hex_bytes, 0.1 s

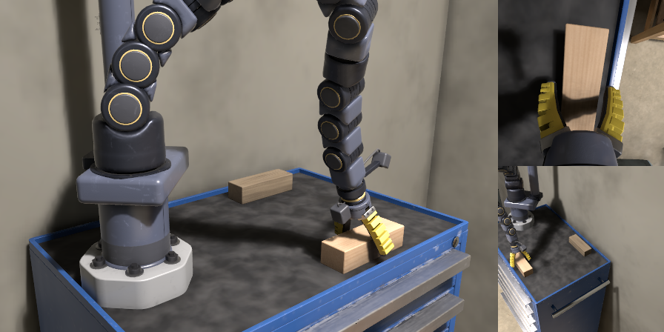R 193 366 781, 29 93 23, 64 0 -77, 63. Camera 1357, 0 29 96, 100 0 0

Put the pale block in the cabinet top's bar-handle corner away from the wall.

8017FB802800800800BDC
